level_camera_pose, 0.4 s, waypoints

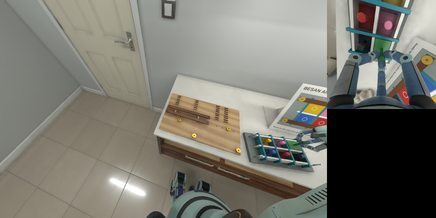R 718 564 154, -4 100 -2, 45 3 89, 11, tips 0 -14 145, 12 7 146, -12 7 146. Base. Head 19 58. Camera 1473, 0 84 54, 100 0 0
R679641288496600498545503589011t500500500i500500500m500500500 B500500500 E500500

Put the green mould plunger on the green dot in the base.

R679647288496600498545503589011t500521488i473485480m526484481
